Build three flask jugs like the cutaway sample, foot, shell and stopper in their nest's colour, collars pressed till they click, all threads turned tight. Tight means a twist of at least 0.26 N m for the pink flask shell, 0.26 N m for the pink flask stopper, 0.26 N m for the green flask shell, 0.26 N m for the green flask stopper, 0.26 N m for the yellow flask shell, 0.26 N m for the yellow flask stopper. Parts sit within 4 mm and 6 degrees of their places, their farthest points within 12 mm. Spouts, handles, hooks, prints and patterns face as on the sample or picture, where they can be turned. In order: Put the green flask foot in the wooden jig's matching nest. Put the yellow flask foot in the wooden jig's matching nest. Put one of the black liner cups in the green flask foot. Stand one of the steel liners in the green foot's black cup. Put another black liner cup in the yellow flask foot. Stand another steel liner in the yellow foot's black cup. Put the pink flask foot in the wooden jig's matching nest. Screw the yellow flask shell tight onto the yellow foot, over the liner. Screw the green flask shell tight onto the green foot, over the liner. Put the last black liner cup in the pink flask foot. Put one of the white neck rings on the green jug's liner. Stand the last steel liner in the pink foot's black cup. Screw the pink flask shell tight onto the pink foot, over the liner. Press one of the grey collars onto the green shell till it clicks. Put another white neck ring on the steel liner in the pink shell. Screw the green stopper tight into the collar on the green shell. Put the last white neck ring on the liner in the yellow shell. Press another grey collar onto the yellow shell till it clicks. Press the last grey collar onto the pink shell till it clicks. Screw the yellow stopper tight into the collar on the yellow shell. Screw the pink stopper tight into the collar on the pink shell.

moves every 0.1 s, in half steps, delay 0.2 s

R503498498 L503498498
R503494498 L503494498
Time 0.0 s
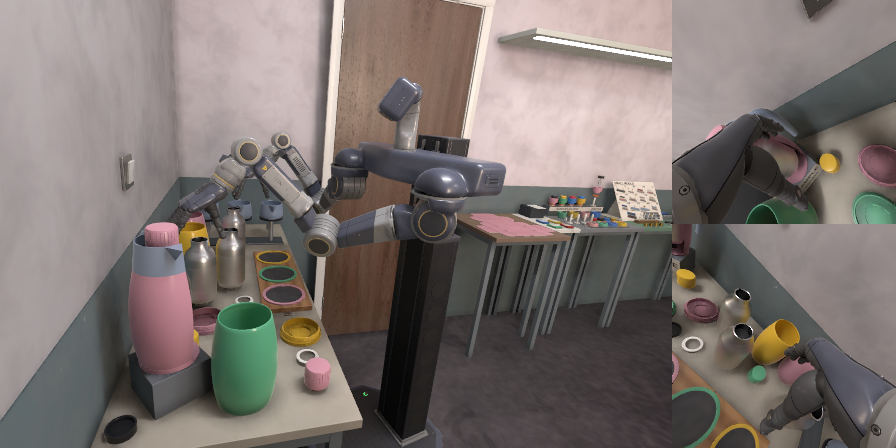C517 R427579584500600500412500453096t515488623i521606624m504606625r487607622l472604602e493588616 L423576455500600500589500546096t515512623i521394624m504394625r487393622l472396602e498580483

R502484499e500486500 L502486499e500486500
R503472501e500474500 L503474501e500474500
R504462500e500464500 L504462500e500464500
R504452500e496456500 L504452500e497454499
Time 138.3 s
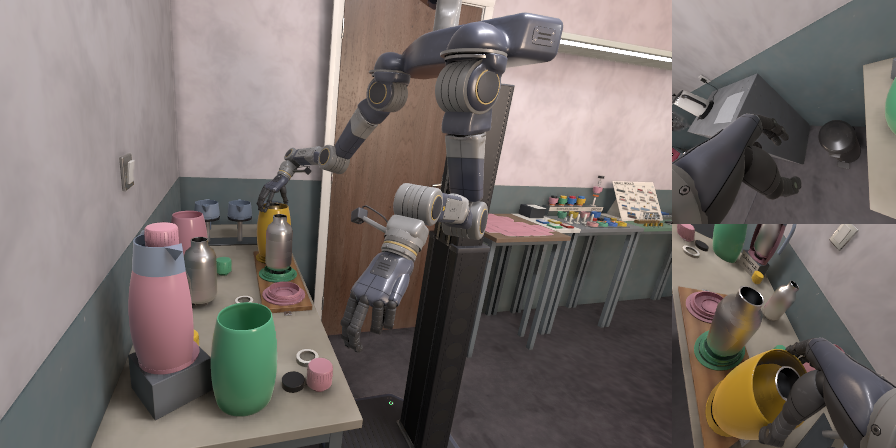C517 R444598616494600497445495417096t515480618i522611622m504609622r488605621l473602603e502539581 L519586381500600500559500581058t515490624i524416625m506416625r490460566l479461559e583555459

hold
hold
R503500498500520500500t501503502
R501502497500542500500i500497501
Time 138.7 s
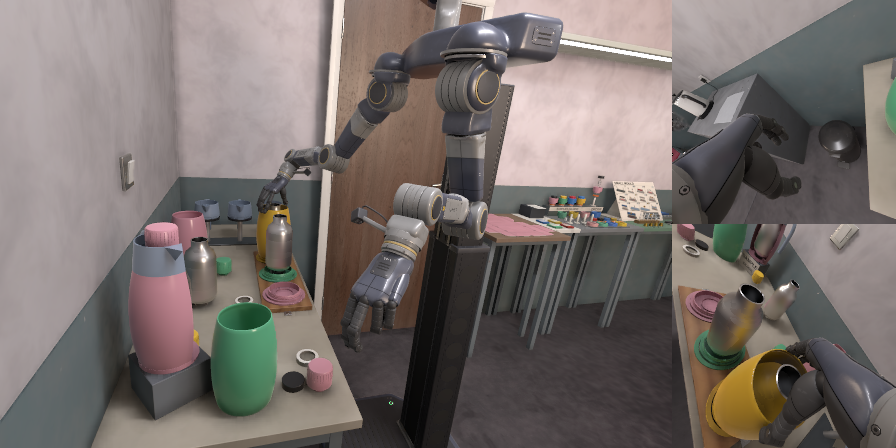C517 R444599616495600497445495417096t515480618i521611622m504609622r488605621l473602603e502539581 L519586381500600500559500581058t515490624i524416625m506416625r490460566l479461559e583555459

R501502497500562500500
R501502497500580500500e536548420
R501502497501588502500t501505501
R500504500501588502500
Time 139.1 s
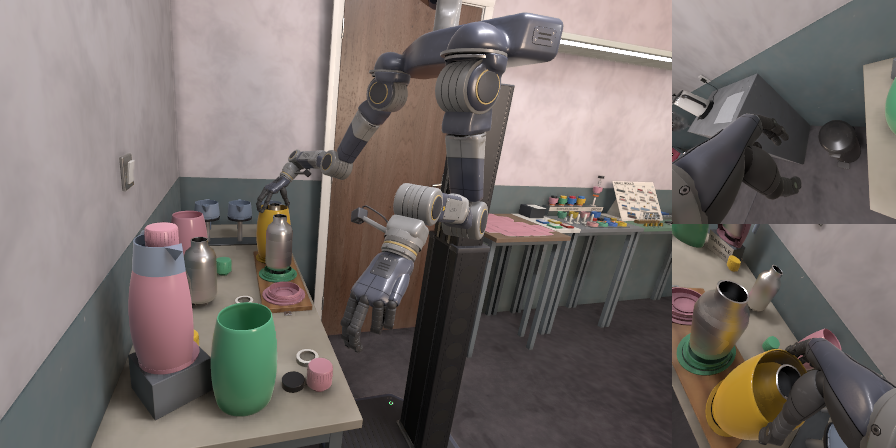C517 R444599616494600499424495436096t515480618i522611622m504609622r488605621l473602603e506545573 L519586381500600500559500581058t515490624i524416625m506416625r490460566l479461559e583555459

R500504500500588500500
R501504502500588500500
R501504502500584500500
R501504502500582500500e533508461
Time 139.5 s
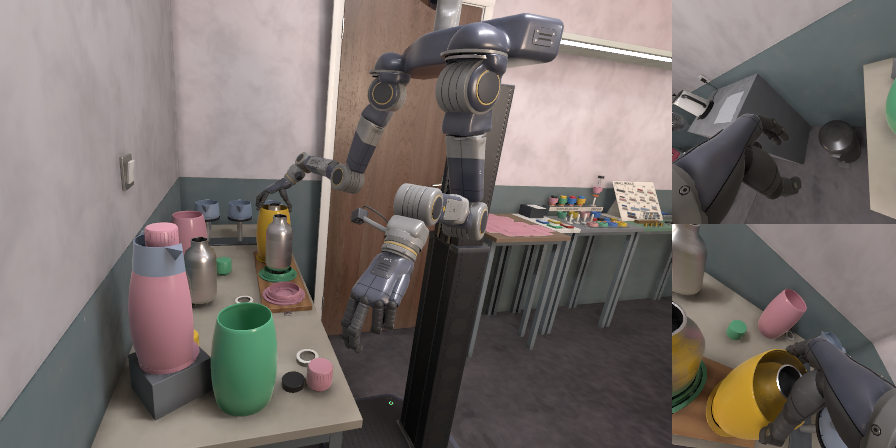C517 R443599616494600503400495496096t514480618i522611622m504609622r488605621l473602603e516553557 L519586381500600500559500581058t515490624i524416625m506416625r490460566l479461559e583555459

R501504502500580500500
R501502502501576502500
R502502503503578501500
R500504504502582499500
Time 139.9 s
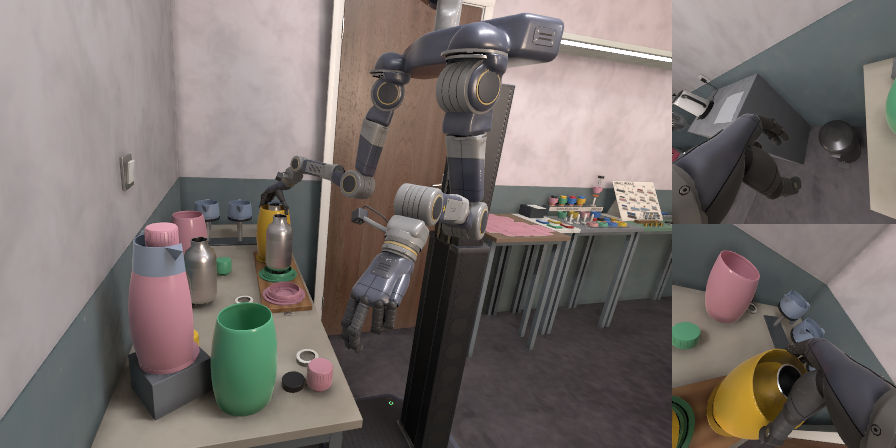C517 R443599616497600505417494555096t515481618i522611622m504610622r488605621l473602603e524555548 L519586381500600500559500581058t515490624i524416625m506416625r490460566l479461559e583555459

R500504504500584500500
R502504503500586500500
R502504503502588499500
R505504504502588499500
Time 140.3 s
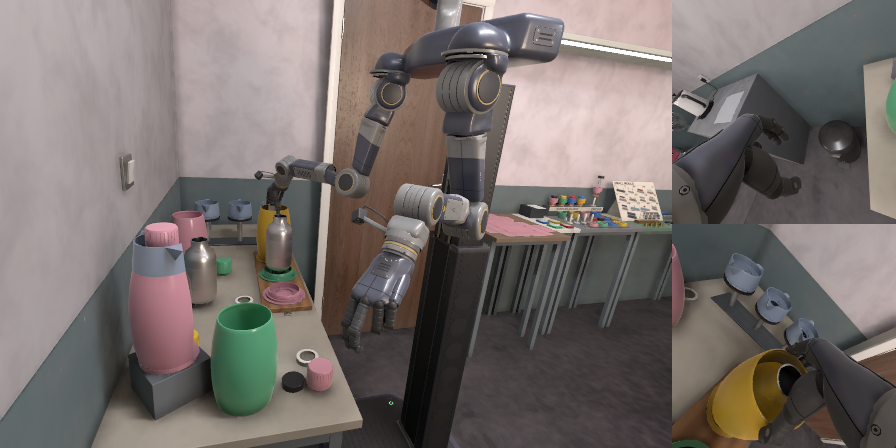C517 R443600617500600506463494593096t515480618i522611622m504610622r488605621l473602603e517553544 L519586381500600500559500581058t515490624i524416625m506416625r490460566l479461559e583555459

R505504504500588500500
R505504504500588500500
R505502502499580498500
R505502502499564498500
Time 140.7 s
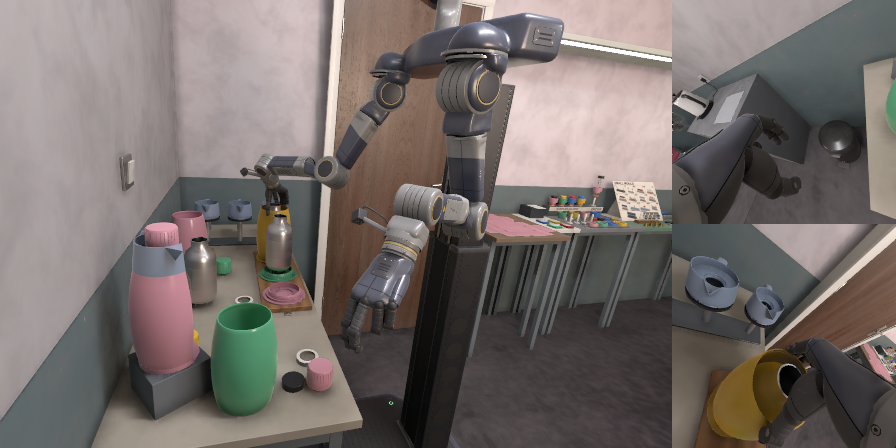C517 R443600618503600505528494596096t515480618i522611622m504610622r488605621l473602603e499544544 L519587381500600500559500581058t515490624i524416625m506416625r490460566l479461559e583555459

R504502503500544500500
R503502501500520500500
hold
hold
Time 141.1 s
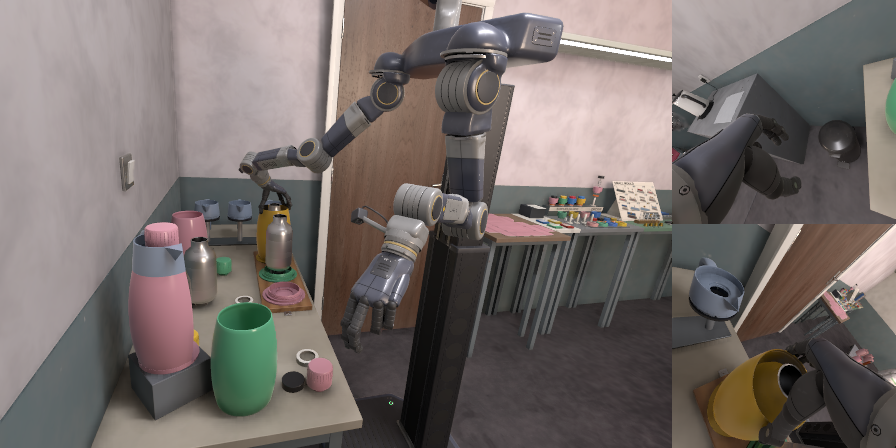C517 R443600618506600503570494572096t515480618i521611622m504610622r488605621l473602603e486533554 L519586381500600500559500581058t515490624i524416625m506416625r490460566l479461559e583555459

hold
R503502501t502502501i500498500l500501500
Rt500501500i499500500
Rt498499499i500502499m500502499r500502500
Rt505497499i500504498m500503498r500503499l500502499
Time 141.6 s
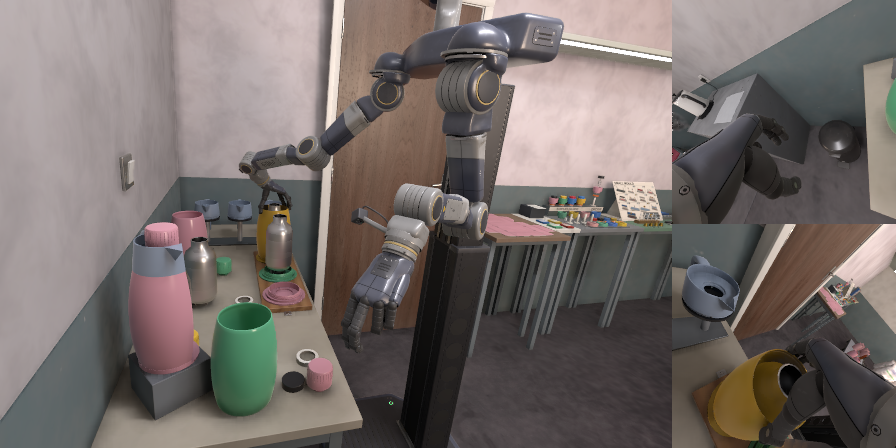C517 R443600618506600503571494570096t515480618i522611622m504609622r488605621l473603603e485533554 L519586381500600500559500581058t515490624i524416625m506416625r490460566l479461559e583555459

Rt500496498i500506497m500505497r500504498l500503498
Rt500495498i500508495m500505497r500508496l500506496
Rt503496498i500507494m500505498r500509495l500508494
Rt502500500i500506495r500508495
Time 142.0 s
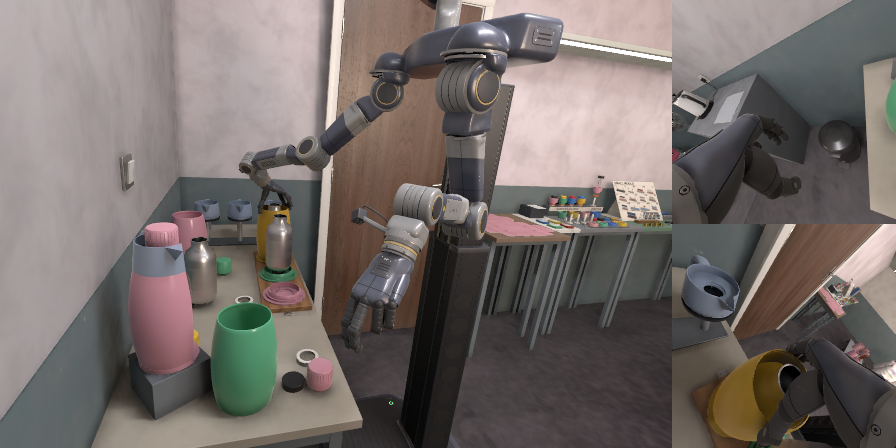C517 R443600618506600503571494570096t517477617i521613621m504612621r488608621l472605602e485533554 L519586381500600500559500581058t515490624i524416625m506416625r490460566l479461559e583555459

Rt501502501m500502499
Ri500500499l500504497
Ri500498501l499504497
Rm500501500l499504497
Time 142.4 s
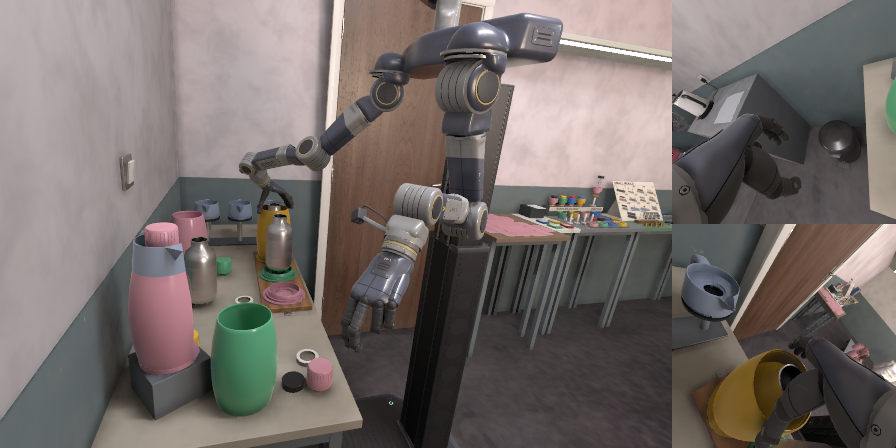C517 R444600618506600503571494570096t517475616i521620616m504617618r488618615l473610598e485533554 L519586381500600500559500581058t515490624i524416625m506416625r490460566l479461559e583555459

Rt497501499l499503497
Rt498500499
Rt499500500
R503496498
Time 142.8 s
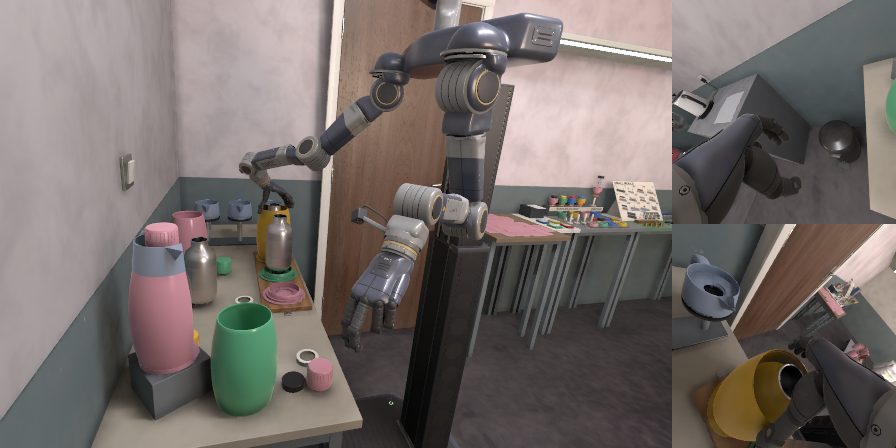C517 R443600618506600503571494570096t516476616i521618617m504619618r488619614l472614595e485533554 L519586381500600500559500581058t515490624i524416625m506416625r490460566l479461559e583555460

hold
R503496501
R503498501500492500500
R502498499500474500500
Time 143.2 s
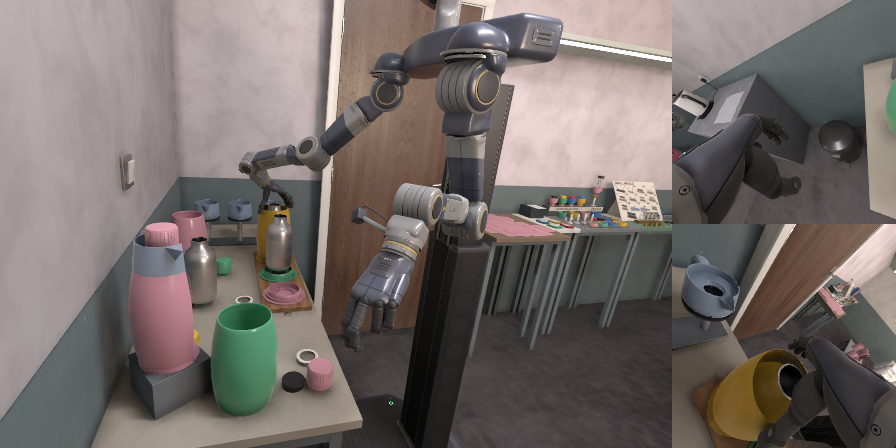C517 R444600618506600503571494570096t515476616i521618617m504619618r488619614l472613596e485533554 L519586381500600500559500581058t515490624i524416625m506416625r490460566l479461559e583555459

R501500497500452500500e539540455
R501498497500430500500
R501498497500418500500
R501496497501414502500
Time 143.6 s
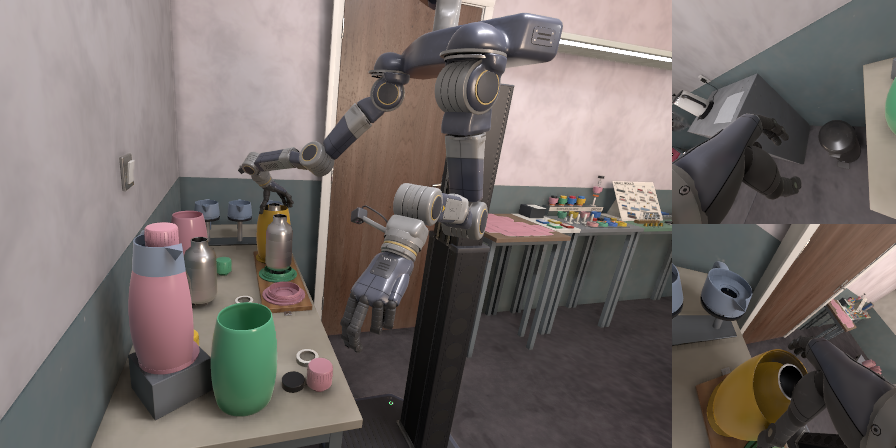C517 R443600618505600503556494583096t515476616i521618617m504619618r488619614l472613596e490538549 L519586381500600500559500581058t515490624i524416625m506416625r490460566l479461559e583555459

R501498497501412502500
R501498497502412499500
R501498497502414499500
R503500496500416500500
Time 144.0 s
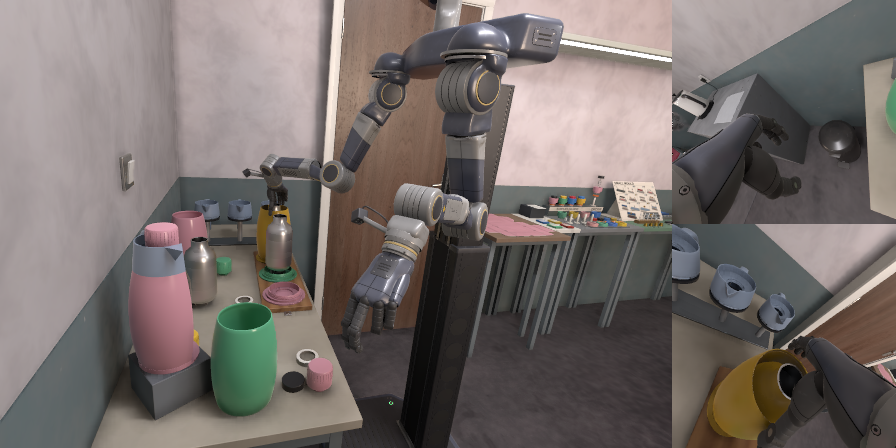C517 R443600617502600506494494600096t515476616i521618617m504619618r488619614l472613596e509550542 L519586381500600500559500581058t515490624i524416625m506416625r490460566l479461559e583555459

R503500498500418500500
R503500498498416501500e536510535
R503500498497414499500e525506545
R508502498497414499500e506500547
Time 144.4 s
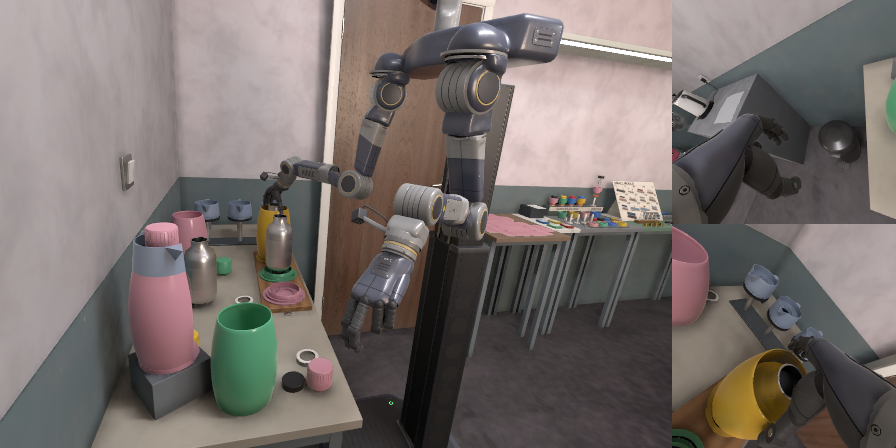C517 R442600616499600507435493576096t515476616i521618617m504619618r488619614l472613596e522555545 L519586381500600500559500581058t515490624i524416625m506416625r490460566l479461559e583555459

R508502498498412501500e482494545
R504500500498412501500
R504498500498412501500
R504498500500412500500
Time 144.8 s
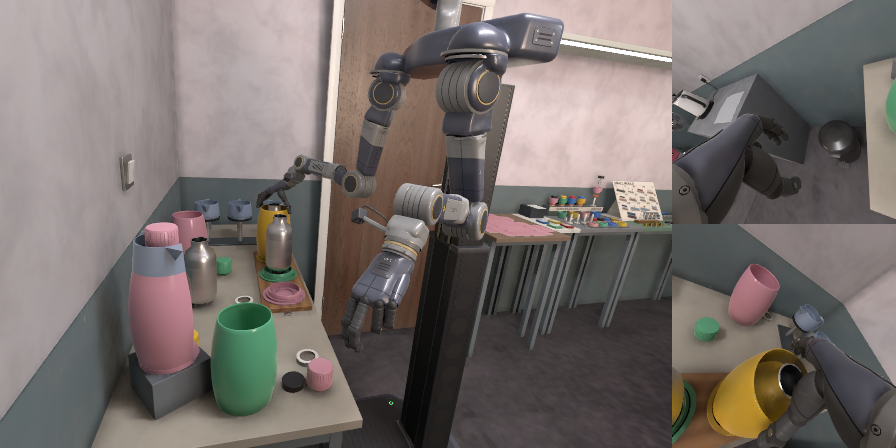C517 R443600616495600504402494520096t515476616i521618617m504619618r488619614l472613596e524555555 L519586381500600500559500581058t515490624i524416625m506416625r490460566l479461559e583555459

R507498501500412500500
R507498501500414500500
R505498502500420500500t500505503i500493505m500493505r500493504l499491507
R505498502500436500500t500512507i500488507m500488507r500488507
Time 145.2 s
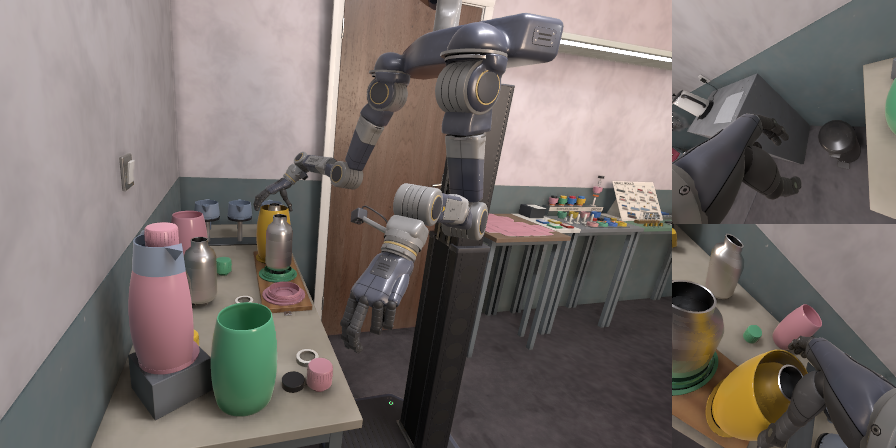C517 R443600615493600501411494455096t515476616i521618617m504619618r488619614l472613596e513549569 L519586381500600500559500581058t515490624i524416625m506416625r490460566l479461559e583555459

R507496501500456500500i500488506m500488506r500489506
R503496498500480500500t499499499m500494503r500496503
R501500497500502500500t499509503i500497501m500500499r500495501l500499500
R501502497500526500500t500523507i500492503m500497500
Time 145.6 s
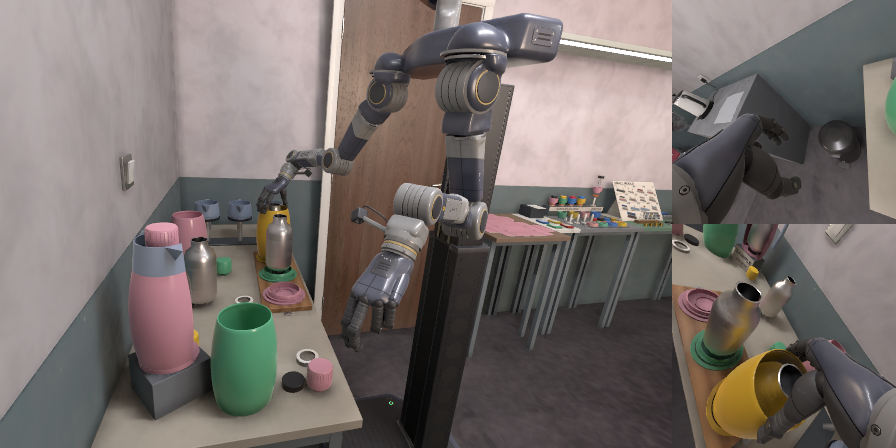C517 R444600616494600498443495418096t516480620i521609622m504609624r488608620l472603603e505540582 L519586382500600500559500581058t515490624i524416625m506416625r490460566l479461559e583555459

R502500499500542500500t501535508i499487504m500494501
R501502497500546500500t501539506i499482504m500491501r500495501
R498504497498554501500t500537506m500490502r500493502
R496504497498572501500t500535505m500489501
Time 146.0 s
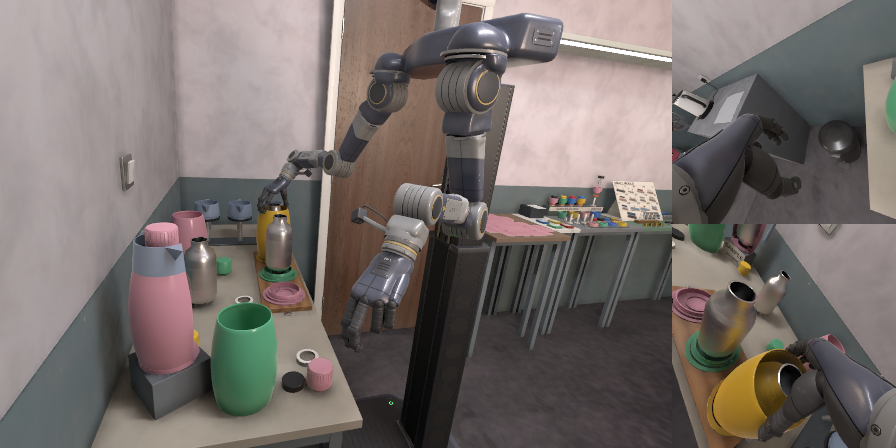C517 R444599616494600499431495428096t516482621i522610622m504610624r488606621l473599605e508544578 L519586381500600500559500581058t515490624i524416625m506416625r490460566l479461559e583555459

R496504497500586500500t500536505
R497506499501592502500
R498506501499592503500
R497504502499588503500t498529505i498485504m501492501r501495501
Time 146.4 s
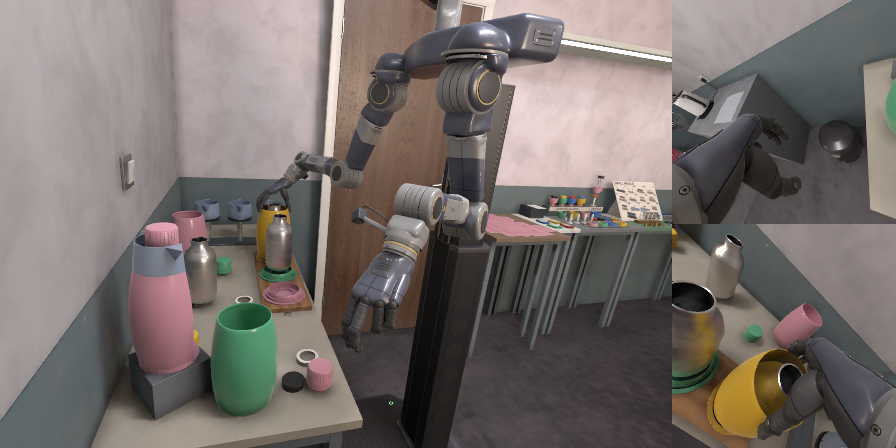C517 R444600616495600502405496471096t517484621i522609622m504610624r487606621l473599605e516551565 L519586381500600500559500581058t515490624i524416625m506416625r490460566l479461559e583555459

R496504505499584503500t497519504i499490503m501494501r502496501
R497504506502580503500t497513503i499492503m501495501r502497501
R497504506502580503500t497510503i499493503m501496501
R498504505502580503500t497508502i498494502m500497501r501497501
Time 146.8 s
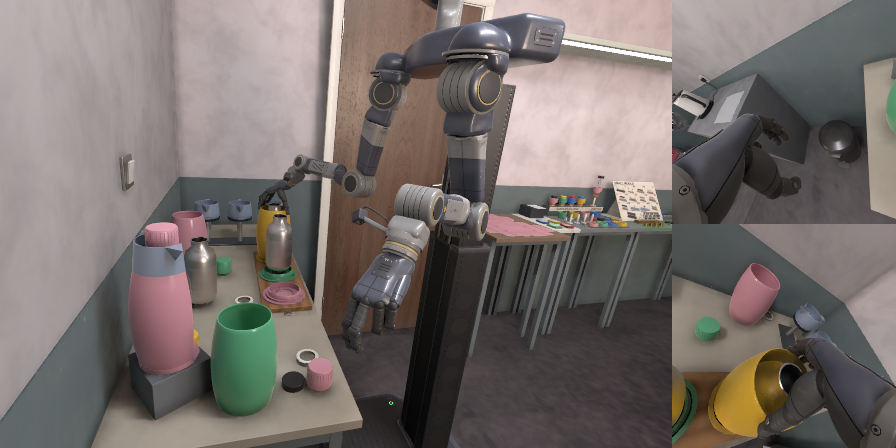C517 R443600616497600504407495536096t517484622i521610622m504610623r487606621l473599605e525556554 L519586381500600500559500581058t515490624i524416625m506416625r490460566l479461559e583555459

R499504507502580503500t497507502i498495502
R500504509501584502500t499517505i498490503m500494501r500497501
R503504510501588502500t500528506i498484504m500491501r500495501
R505504509502592499500t501537506i498481504m500490501r501495501e420474488
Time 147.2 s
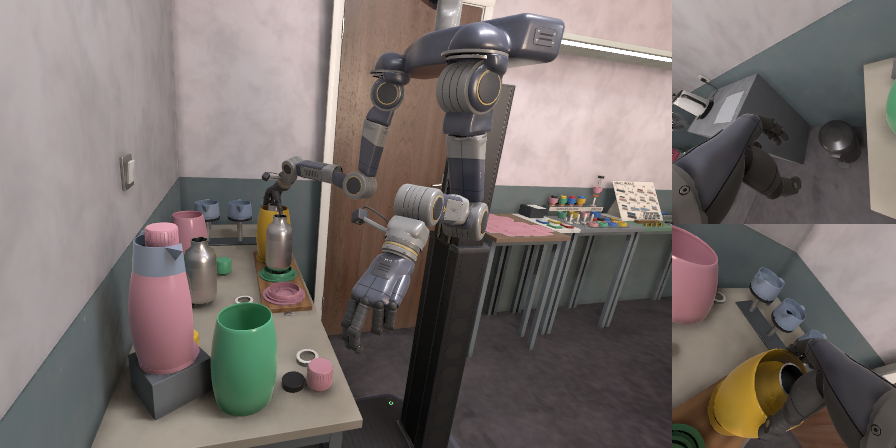C517 R442600616499600506443494582096t515482621i521610622m504610624r488606621l473599605e525555550 L519587381500600500559500581058t515490624i524416625m506416625r490460566l479461559e583555459

R507506508502594499500r501495501
R506504506503594501500r501495501
R507504505502594499500i498482505m500490502r501494501
R507504505502588499500
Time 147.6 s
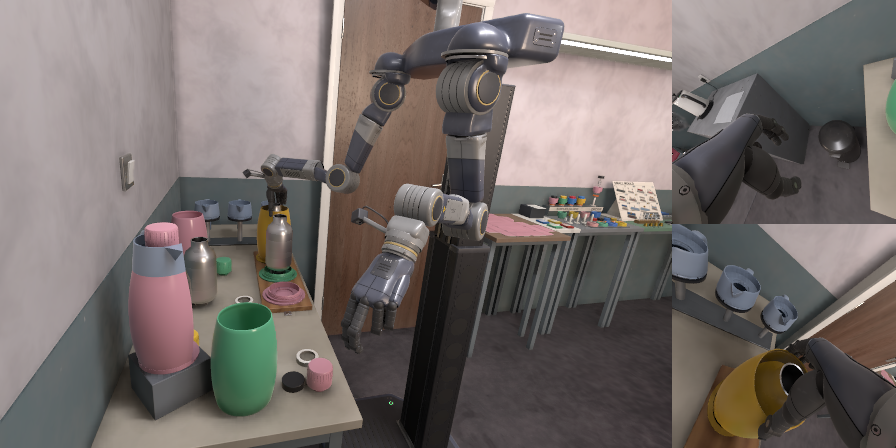C517 R442600617503600505507494600096t516483621i521609622m504609623r487606621l472599605e508550548 L519587381500600500559500581058t515490624i524416625m506416625r490460566l479461559e583555459

R507504505502568499500t499532505i498482505m501490502
R509504504502546499500t498522505i499486504m501492501r501495501
R510502501502522499500t498515504i499490503m501494501r502496501
Rt498511503i498492503m501496501
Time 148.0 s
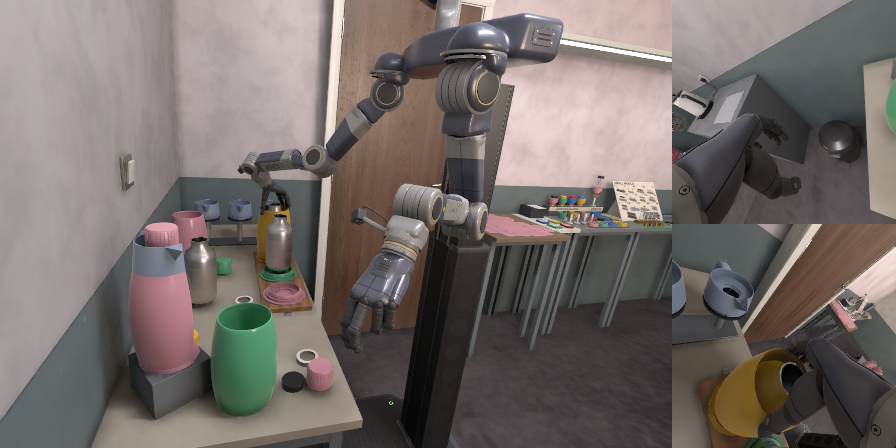C517 R443600618505600502564495577096t517484622i521610622m503610624r487606621l472599605e490537555 L519586381500600500559500581058t515490624i524416625m506416625r490460566l479461559e583555459

R507504501502502499500t498518504i498490503m501494501r502495501
Rt498529506i498484504m500491501r501494501
Rt499532506i498482505m500490502
R504502500t499519505i499490503m500494501r501496501l500502499
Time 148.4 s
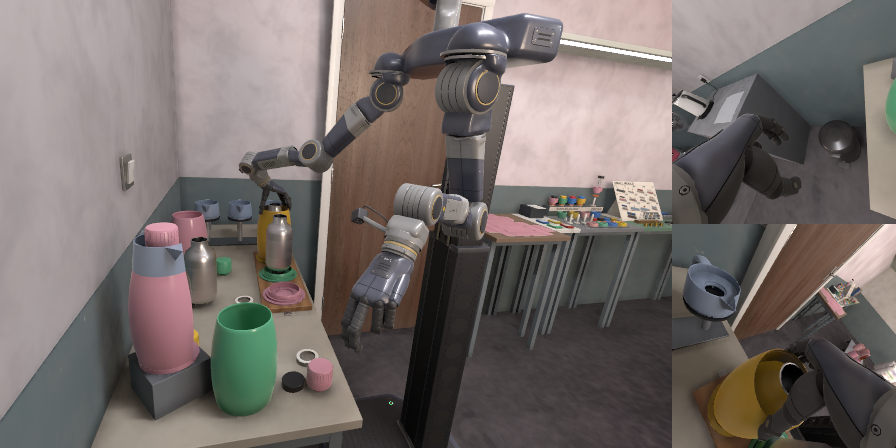C517 R443600618506600503571494570096t516483621i521610622m504610624r488606621l472599605e487535557 L519586381500600500559500581058t515490624i524416625m506416625r490460566l479461559e583555459

Rt500503501i500499500m500499500r501500500l500501500
Rt500499499i500502499m500502499r500502500
R506500499t500498498i500503498m500503498r500503499l500501499
R504498500t500497498i499504498m500504498r500504499l500503498
R503496501t499495497i499506496m500506496r500509495l500506496
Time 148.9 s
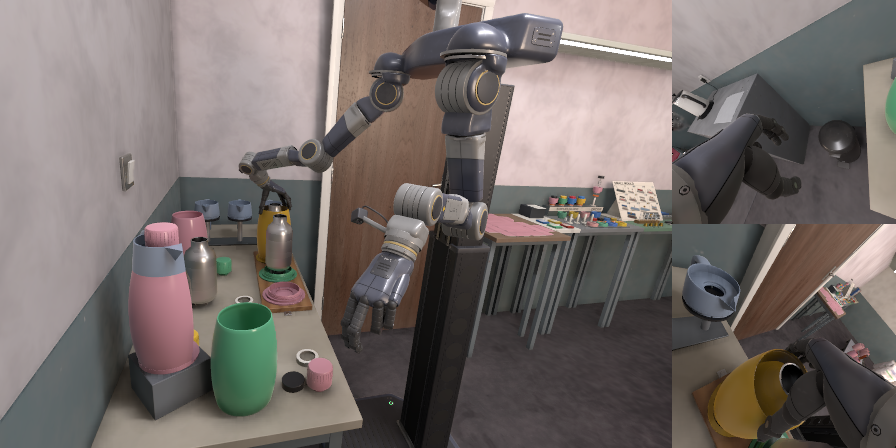C517 R443600618506600503571494570096t517481620i522610622m504610623r488606621l472600605e487535557 L519586381500600500559500581058t515490624i524416625m506416625r490460566l479461559e583555459

R503494501500492500500t498495496i500506496m500506496r500509495l500511493
R502496499500476500500t498497498i500504497r500508495l500511492
R501500497500454500500t499500499l500509493
R501500497500432500500
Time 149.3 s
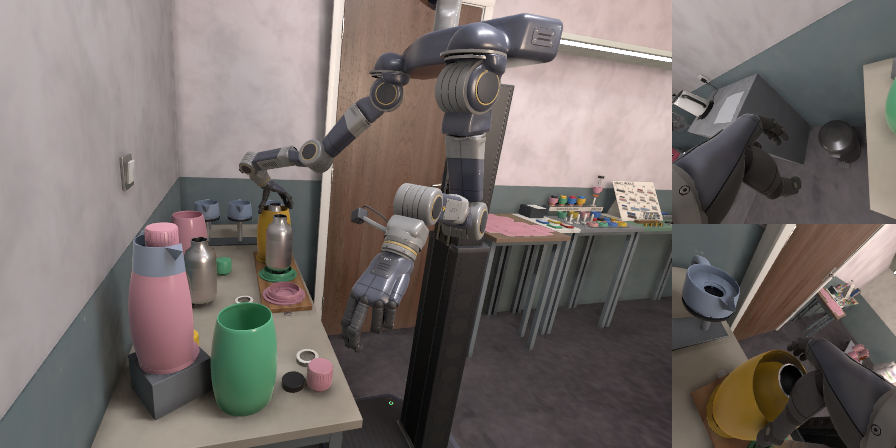C517 R444600618506600503569494572096t516476617i521616618m504616619r487615617l472607600e488536557 L519586381500600500559500581058t515490624i524416625m506416625r490460566l479461559e583555459

R501498497501418502500l499503497
R501496497501414502500
R501498497500414500500
R501498497500414500500
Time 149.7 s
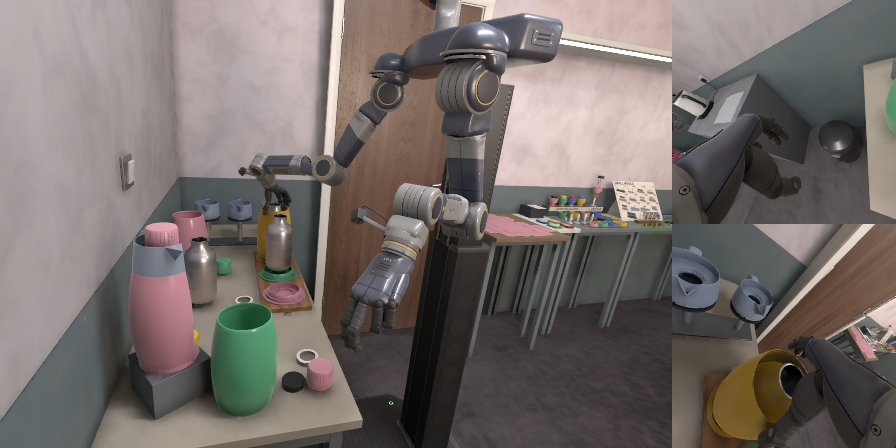C517 R443600618504600505529494596096t515476616i521618617m504618618r487619615l473614595e502547550 L519586381500600500559500581058t515490624i524416625m506416625r490460566l479461559e583555459

R501500497500414500500
R503500496500416500500
R503500498500418500500
R503500498500418500500e532506521
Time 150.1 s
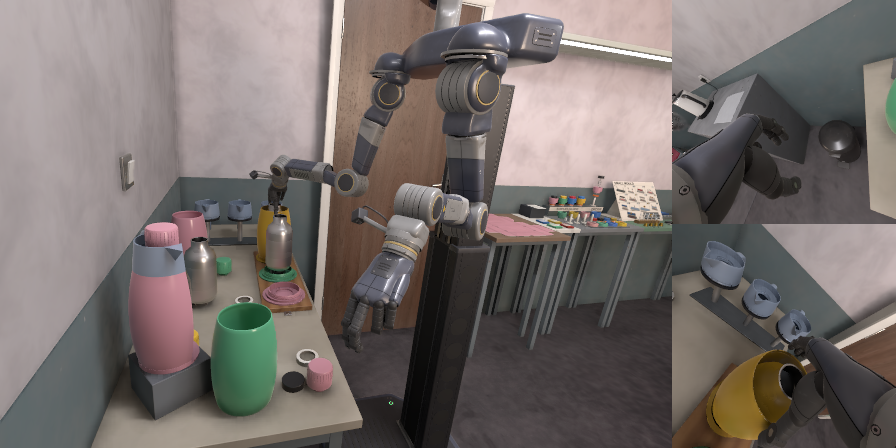C517 R442600617500600507464494593096t515476616i521618617m504618618r487619615l473613596e520554549 L519586381500600500559500581058t515490624i524416625m506416625r490460566l479461559e583555459

R503500498500418500500e523502533
R506500499498418501500e508500539
R506500499498416501500
R504500500498414501500
